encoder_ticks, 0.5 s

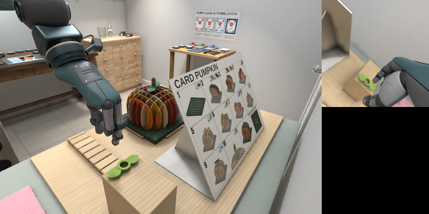R joints 94 67 80 -4 0, 28 -663 1035, 0 0 -100, -7 -100 0, 22, tips 15 21 125, 15 72 125, 6 43 74. Torso joints 941. Base. Camera -138 -915 1246, 71 52 -47, 60 -80 1
3118,2813,2958,2003,2051,22,15,21,125,15,72,125,6,43,74,941,0,0,2048

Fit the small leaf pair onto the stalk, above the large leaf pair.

3118,2921,2777,2071,2050,22,15,20,125,15,72,125,6,43,74,941,0,0,2048
